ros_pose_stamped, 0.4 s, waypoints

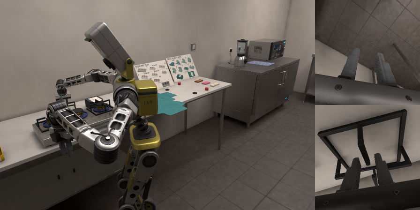R 524 -589 67, 10 -40 -91, 97 25 -1, 27. L 332 300 163, 0 0 -100, -77 63 0, 30. Base. Camera 83 1168 702, -17 -91 -37, -98 19 -3
right_pose: {position: {x: 0.5240, y: -0.5889, z: 0.0674}, orientation: {x: 0.596, y: 0.775, z: -0.130, w: 0.163}}
right_gripper: {position: 0.0268}
left_pose: {position: {x: 0.3315, y: 0.2997, z: 0.1630}, orientation: {x: -0.429, y: 0.903, z: 0.000, w: 0.000}}
left_gripper: {position: 0.0300}
base: {forward: 0.0000, left: 0.0000, turn_left: 0.000}

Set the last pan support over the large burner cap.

right_pose: {position: {x: 0.5240, y: -0.5887, z: 0.0678}, orientation: {x: 0.593, y: 0.778, z: -0.129, w: 0.163}}
right_gripper: {position: 0.0000}
left_pose: {position: {x: 0.3316, y: 0.2998, z: 0.1629}, orientation: {x: -0.426, y: 0.905, z: -0.002, w: 0.001}}
base: {forward: -0.0004, left: -0.0001, turn_left: 0.000}
